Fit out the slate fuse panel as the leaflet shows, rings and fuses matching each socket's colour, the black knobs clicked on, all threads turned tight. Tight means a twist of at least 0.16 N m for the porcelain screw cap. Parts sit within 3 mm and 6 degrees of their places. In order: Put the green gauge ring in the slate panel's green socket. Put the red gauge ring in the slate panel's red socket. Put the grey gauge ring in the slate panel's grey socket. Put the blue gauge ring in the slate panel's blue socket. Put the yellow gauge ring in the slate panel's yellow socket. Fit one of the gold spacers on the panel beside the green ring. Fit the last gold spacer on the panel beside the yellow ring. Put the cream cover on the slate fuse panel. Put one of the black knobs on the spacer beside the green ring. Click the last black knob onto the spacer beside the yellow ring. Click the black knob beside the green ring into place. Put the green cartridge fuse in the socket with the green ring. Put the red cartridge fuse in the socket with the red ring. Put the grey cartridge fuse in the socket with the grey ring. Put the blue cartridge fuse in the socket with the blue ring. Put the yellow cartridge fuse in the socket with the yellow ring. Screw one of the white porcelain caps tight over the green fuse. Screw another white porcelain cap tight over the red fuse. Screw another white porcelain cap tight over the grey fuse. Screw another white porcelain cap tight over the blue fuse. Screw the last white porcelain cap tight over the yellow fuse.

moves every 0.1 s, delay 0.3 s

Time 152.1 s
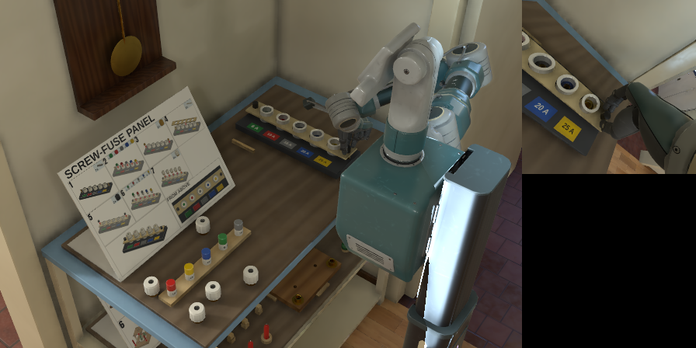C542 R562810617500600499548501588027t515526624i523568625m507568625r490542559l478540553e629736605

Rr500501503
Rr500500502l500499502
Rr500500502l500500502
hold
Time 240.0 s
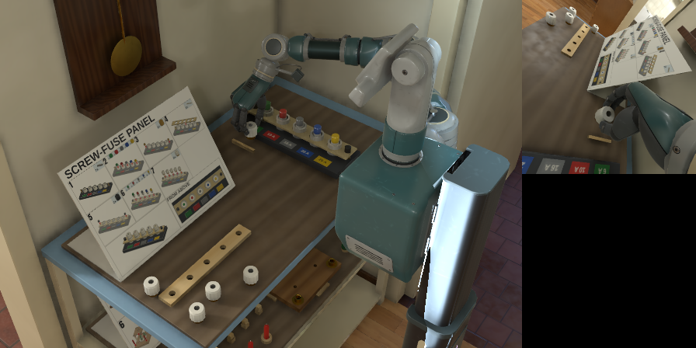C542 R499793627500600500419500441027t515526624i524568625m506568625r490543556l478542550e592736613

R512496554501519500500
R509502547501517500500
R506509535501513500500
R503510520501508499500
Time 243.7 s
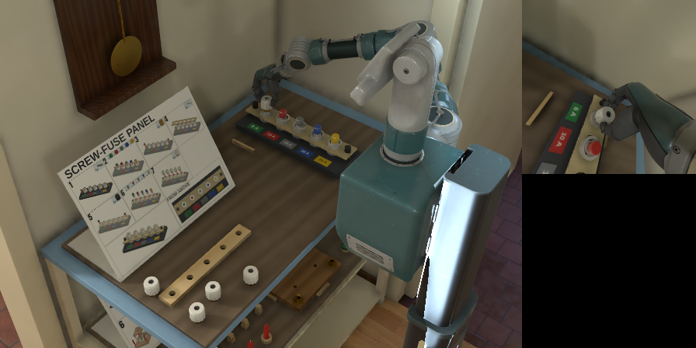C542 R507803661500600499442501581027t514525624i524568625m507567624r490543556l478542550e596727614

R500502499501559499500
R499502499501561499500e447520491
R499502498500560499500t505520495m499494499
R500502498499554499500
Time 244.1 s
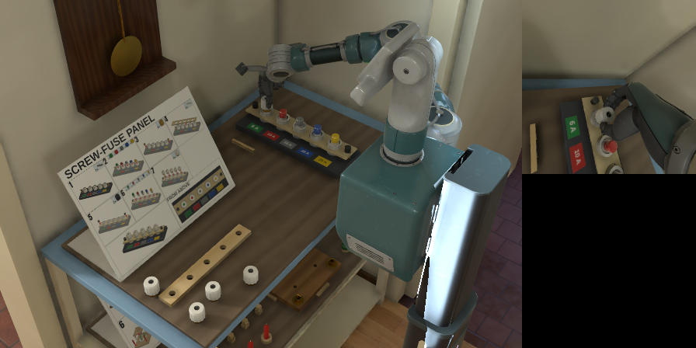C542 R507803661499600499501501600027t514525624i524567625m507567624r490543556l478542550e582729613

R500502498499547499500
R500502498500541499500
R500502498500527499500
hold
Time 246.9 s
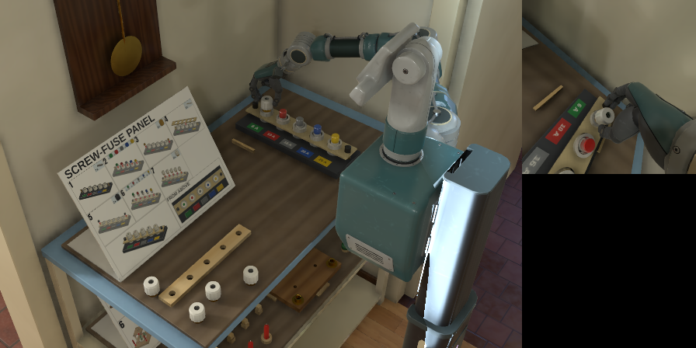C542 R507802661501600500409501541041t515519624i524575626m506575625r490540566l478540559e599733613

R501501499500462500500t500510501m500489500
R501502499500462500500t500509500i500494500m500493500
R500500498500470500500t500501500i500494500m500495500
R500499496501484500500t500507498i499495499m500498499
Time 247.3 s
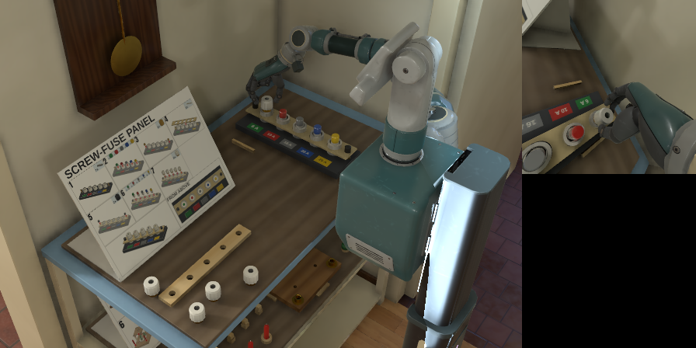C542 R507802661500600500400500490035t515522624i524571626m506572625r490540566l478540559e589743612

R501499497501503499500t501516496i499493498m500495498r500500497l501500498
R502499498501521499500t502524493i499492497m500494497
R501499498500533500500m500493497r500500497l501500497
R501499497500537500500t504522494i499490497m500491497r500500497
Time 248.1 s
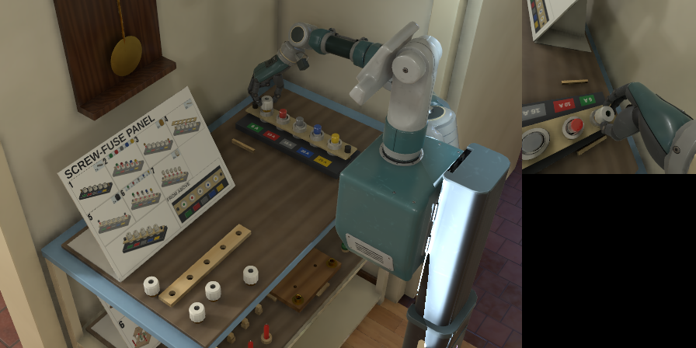C542 R507803661501600500400501507027t513526624i524568625m506567625r490540561l479540556e596742612

R499499497500538500500e501488502
R499500497501539500500t506521494l500501498
R498499498501541500500
R498499498500544500500m499491497r499501499e480499502
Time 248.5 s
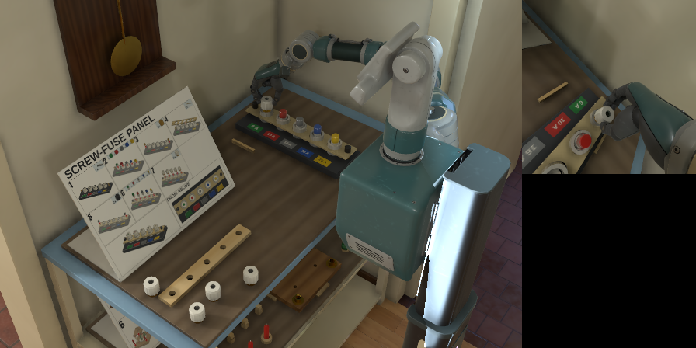C542 R507803661500600499417501556027t513526624i524568625m506567625r491540558l479540553e601738613

R497500498500549500500l500501499
R497500498500553499500
R497500499501556499500r500502499l500501499
R497500500501556499500e446504495
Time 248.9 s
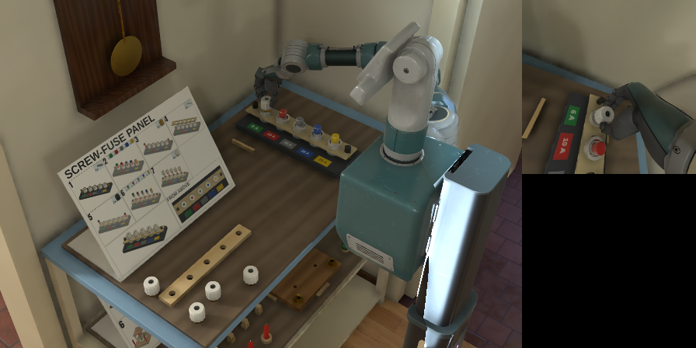C542 R507803661500600499456501590027t514526624i524568625m506567625r490541557l478541552e595737613

R497499500501556499500
R498499500500556500500
R498500500500551500500
R498500500501546500500
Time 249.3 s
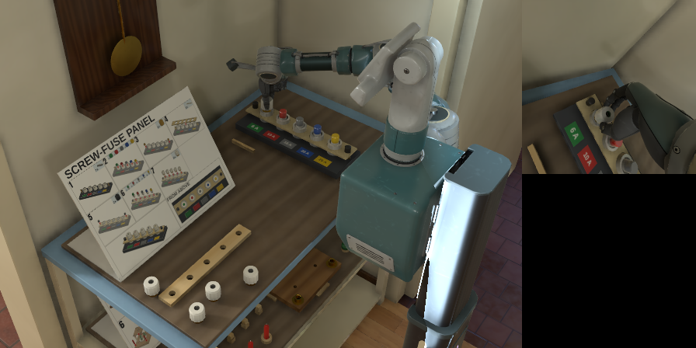C542 R507803661500600499538501592027t513525624i523567625m505566625r490543556l478542551e576739611

R498500500501537499500
R498500500501522500500
hold
Rt508521494
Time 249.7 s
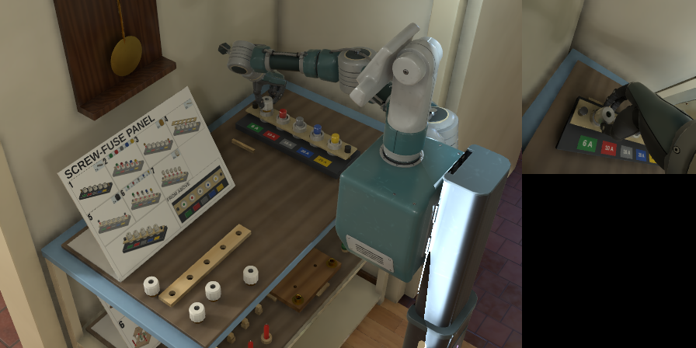C542 R507803661500600499586500552027t512525624i523567625m505567625r490543556l478542551e556742604

hold
Rt507518495i499491498m500492497
R499499501501499500500t503508498i500496499m500497499
R499499501501498500500t499500500i500501500m500501500
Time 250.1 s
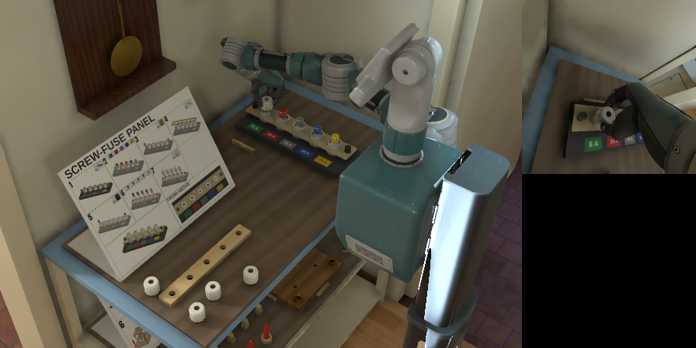C542 R507803661500600499589500545027t513526624i523568625m505567625r490543556l478542551e553742603

Rt500499500m500501500
R499499500500497501500t500499500i500502500m500502500
R499498499500486501500t501498500i500502500m500502500
R500497498501471500500t501495500i500504500m500504500e535493517
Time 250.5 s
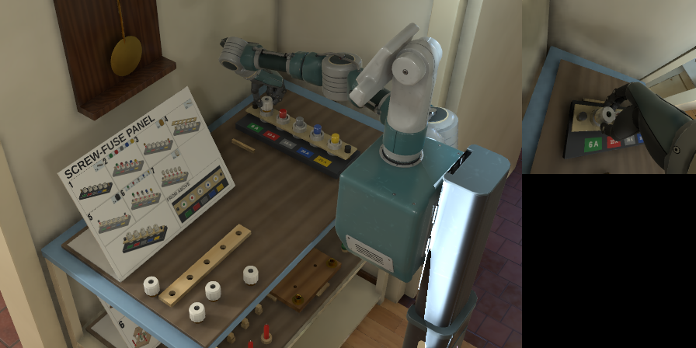C542 R507803661500600500588500547030t511524624i524569625m505568625r490543556l478542551e553742603

R502497497501460500500t502495500i500505500m501504500r500499502l500500503
R502497497500451500500t502497500i500503500r500498506l501498505
R501497498500445501500t502499500r500499504l501497504
R500497498500442501500r500497504l501498504e557493510
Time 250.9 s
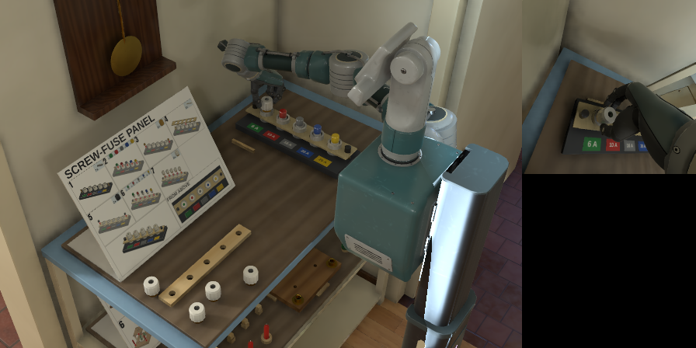C542 R506803661500600500573500568037t512521624i524572625m505573625r490543556l478542551e565740609

R500497498500441501500t501500500r500498504l500499504
R500497499500441501500l500500503
R500499499500442501500e540495500
R500499500500449501500r500501501
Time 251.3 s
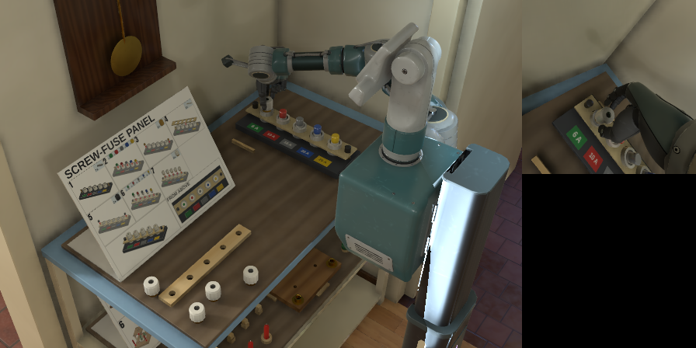C542 R507803661501600499507501600041t514519624i524575625m506575625r490540562l479539557e588737613

R500498500500456501500r500501501e516496499
R500499500500461501500r500501501
R500500500500463502500
R500500500500464502500r500500501
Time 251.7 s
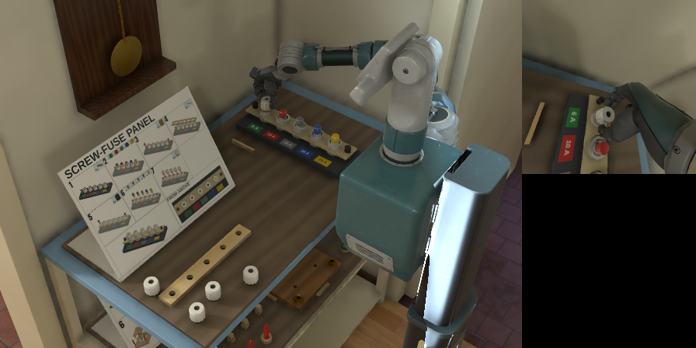C542 R507802661501600499437501577041t515519624i524575625m506575625r490540565l478539559e600736613

R500499500500464501500
R500499499501461500500t500506500i500494500m500494500
R500499499501457500500t500510500i500490500m500489500e470521498
R500500499500458501500t501505500i500498500m500498500r500500499
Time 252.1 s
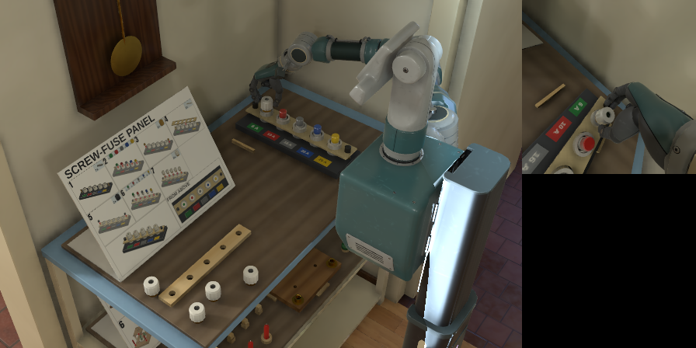C542 R507803661501600500407501536041t515519624i524575625m506575625r490540566l478539559e599738613

R500501498499472501500t500498500i500501500m500499500r499500500
R500500497500490500500t500506499i499496499m500497499r500500499
R501499498501514499500t501514497i499492499m500492498r500500497l501500498
R501499498501533499500t502521495i499489498m500491497
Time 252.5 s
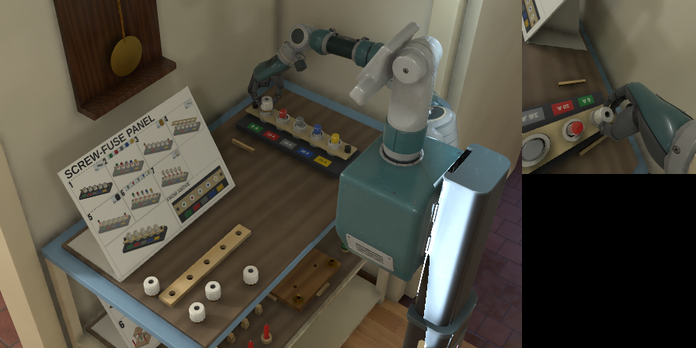C542 R507803661500600499402500480032t515523624i524570625m506569625r490540566l478539559e588744612

R501499498501542500500r500500497l501501497
R500499498500541500500t503520495i499489497m500490497r500500497
R500499498500539500500l501500498
R500500498500538500500r500500497l500500498
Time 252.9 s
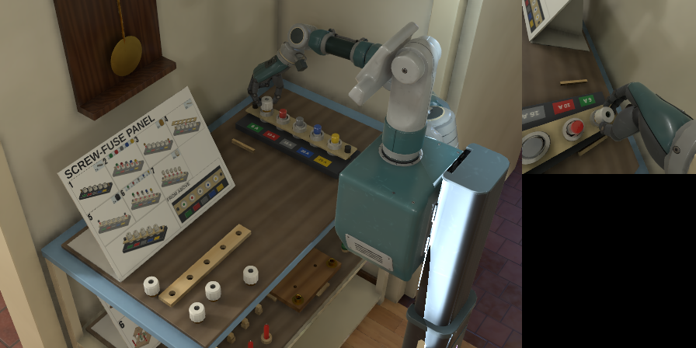C542 R507803661501600500400501506027t514525624i524568625m506567625r490540563l479539557e597743612

R500500497501538500500e501491501
R500500497500538500500t504520494r500501497l500500498
R499500498500538500500
R499500498500545499500r500501498l500501498
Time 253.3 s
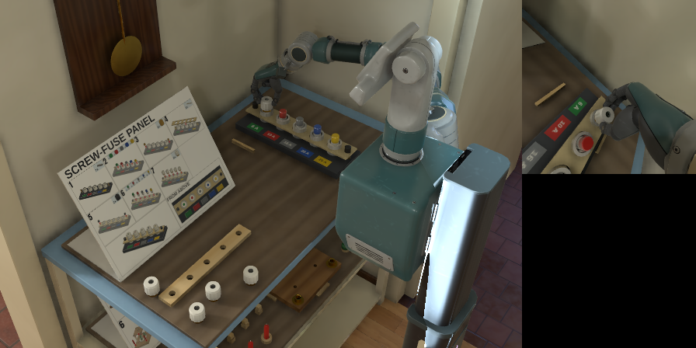C542 R507803661500600499421501561027t514525624i524568625m506567625r490540560l479540554e601739613

R499500498501554499500e466503501
R499500498501559499500
R499500498501560499500t505520494r500501499l500501499
R499500499500561499500
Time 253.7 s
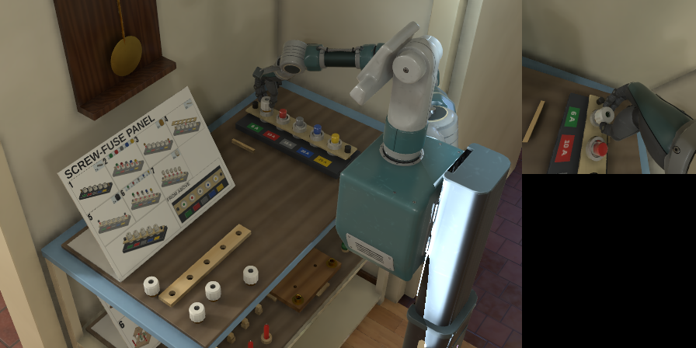C542 R507803661500600499462501592027t514525624i524567625m506567625r490541557l478541552e594739613

R499500499500560499500e437507487
R498500498500554499500r499502499
R498500499500548499500
R499500499500541499500
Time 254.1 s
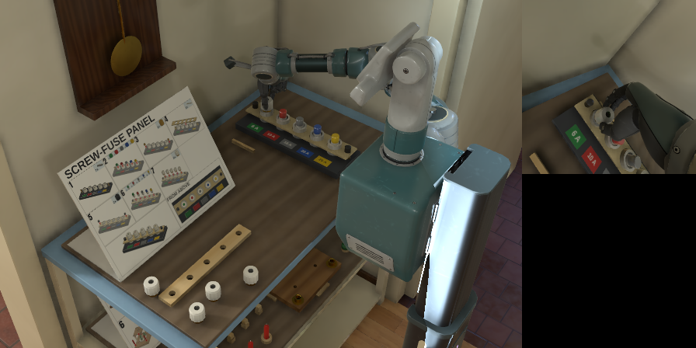C542 R507803661499600500542501591027t514525624i524567625m506566625r490542556l478542551e573742610

R499500498500525500500
R499500498500510500500
Rt507520494
hold
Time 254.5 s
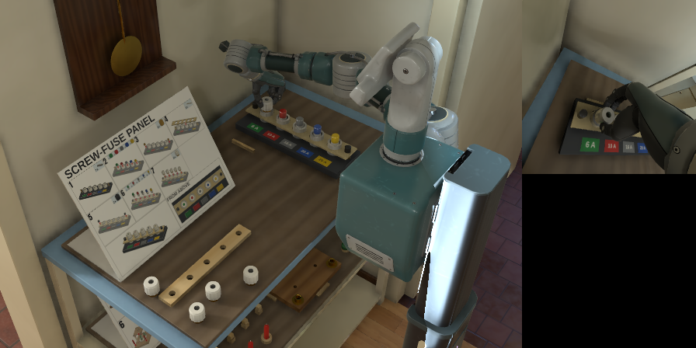C542 R507803661500600500587500549027t513525624i524567625m506566625r490543556l478542551e554743603

Rt506519495
Rt503509498i499495499m500496498
R499499499500498500500t499500500i500499500m500500501
Rt499499500i500501500m500501500
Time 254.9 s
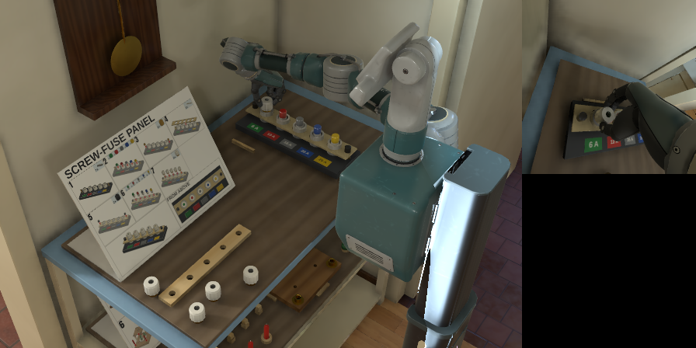C542 R507803661500600500589500546027t515525624i524567625m506566625r490543556l478542551e553743603

Rt500499500i500501500m500501500
R499499499500489500500t500498500i500502500m500502500
R500498498500473500500t501497500i500503500m500503500e533498515
R502497498501461501500t501496500i500505500m500506500r500499502l500500502
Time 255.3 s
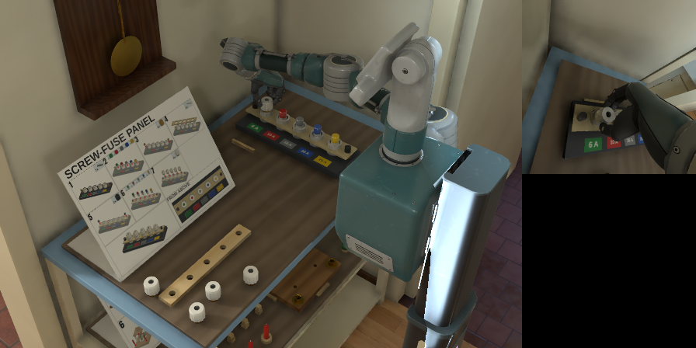C542 R507803661500600500588500547031t513523624i524569625m506569626r490543556l478542551e554743603

R502497498500453501500m500506499r500498506l500499504
R501497498500448500500m500503499r500498504e554493514
R500497498500445500500r501497504l501498505
R500497498500444501500m500499500r500498504
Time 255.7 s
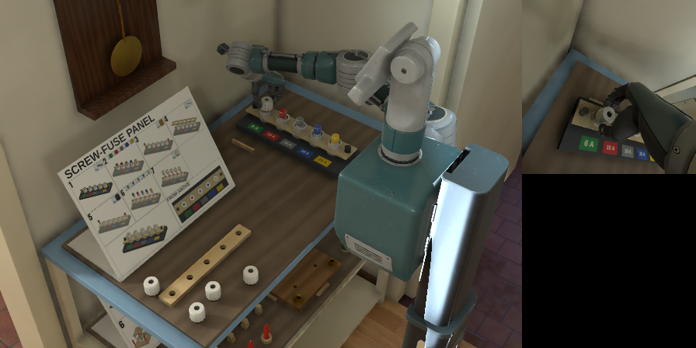C542 R507803661500600500557500582040t514520624i524574626m506575625r490542558l478541553e571742610

R500497499500444501500r500499503l500500502e546493504
R500497499500446501500r500500502l500500502
R500498499500450501500r500500502
R500499499500455501500e521496499
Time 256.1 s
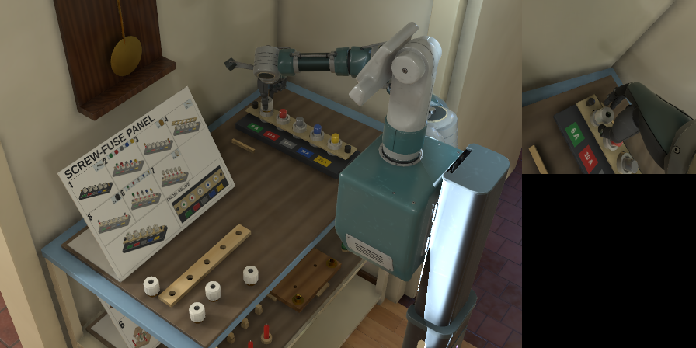C542 R507803661501600499484501599041t515519624i524575626m506575625r490539564l478540558e591739613

R500499500500459501500r500501501
R499499500500461501500r500501501
R500500500500462501500
R500499500500463502500
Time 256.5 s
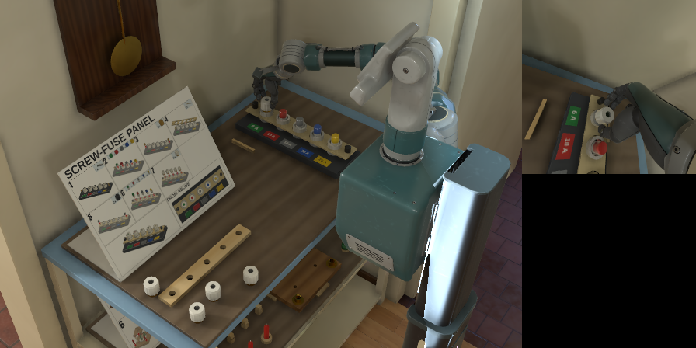C542 R507802660501600500428501569041t515519624i524575626m506575625r490539565l478539559e601737613

R500500500500463501500
R500499500500462501500
R499500499500461501500t500505500i499494500m500496500e467518498
R500500498501462501500t500510500i499489500m500490500
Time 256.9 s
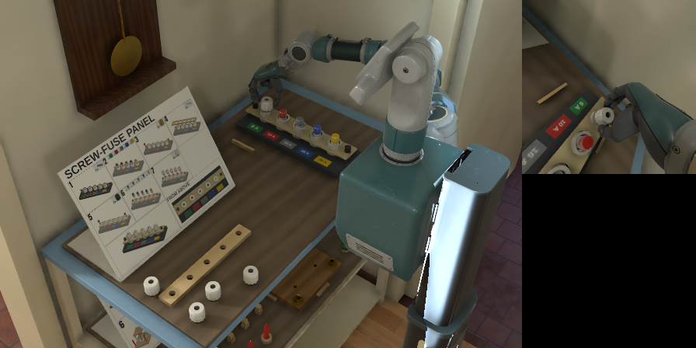C542 R507803661500600500405500530041t515519624i524575626m506575625r490540566l478540559e599740613

R501501498501462500500t501503500i500498500m500499500
R501500498501469500500t501507499i500498499m500498499r500500498l501500499
R500500497500482500500t500514497i499494498m500496498r500500497l501500497
R500499498500501499500t501518495i499492498m500493498r500500497
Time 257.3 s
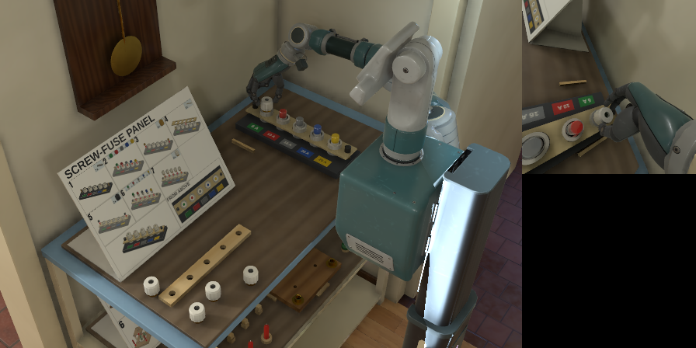C542 R507803661500600500404500473031t516524624i524570626m506569625r490540566l478540559e585745612

R500498499501519499500r500500497l501500498
R500499498501532499500t501520495i499490498m500492498r500500497l501500498
R500499498500537500500t501517495i499491498m500493498r500500497l500500498
R500499498500539500500t501513497i499493499m500495499r500500497l500500498e535491502
